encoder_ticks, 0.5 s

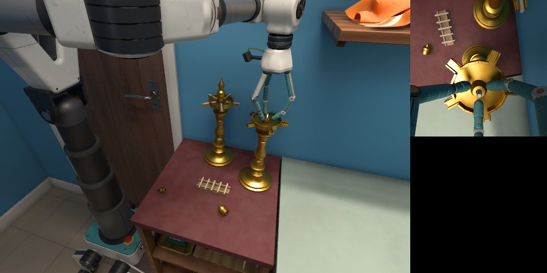R joints 87 -4 -91 65 86 -88 22, 631 155 292, 3 0 -100, 67 74 2, 26, tips 0 -20 199, 17 10 199, -16 10 199. Torso joints 522. Camera 619 -445 638, -24 76 -60, 95 30 -1
3043,2003,1016,2793,3030,1049,2297,26,0,-20,199,17,10,199,-16,10,199,522

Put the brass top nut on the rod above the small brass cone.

3059,2156,996,3054,3022,1034,2211,47,0,-30,199,26,15,199,-25,14,199,523
